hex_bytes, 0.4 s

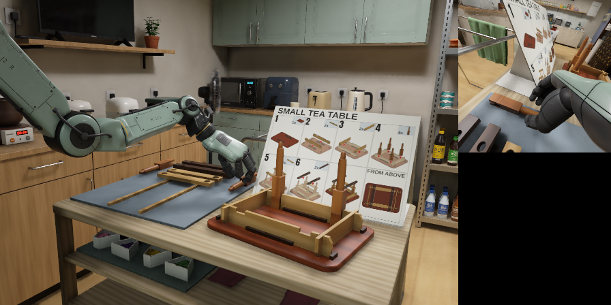R 36 326 1130, 19 91 36, 88 0 -48, 34, tips 20 30 148, 31 83 150, 8 83 149, -13 48 80. Base. Camera 381, 0 22 98, 100 -2 0

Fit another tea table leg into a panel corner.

7948108F78058007F3B48800800800800800800800800800800800800800800800
